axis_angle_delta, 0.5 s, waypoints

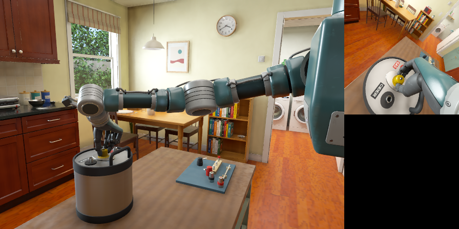R 695 -11 1037, 14 2 -99, 15 -99 0, 22, tips 14 28 124, 24 65 125, 6 65 125, -11 42 56, -22 42 51. Base. Camera 147 522 1310, 46 -87 -19, -88 -47 2

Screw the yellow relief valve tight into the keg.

position: 0.0 -0.1 0.0; rotation: 0.01 0.01 1.00 41.4; gripper: 3.0; thumb: 0.0 -0.4 0.0; index: 0.0 0.4 0.0; middle: 0.0 0.4 0.0; ring: 0.0 0.0 0.0; little: 0.1 -0.1 0.1
base: 0.0 0.0 0.0
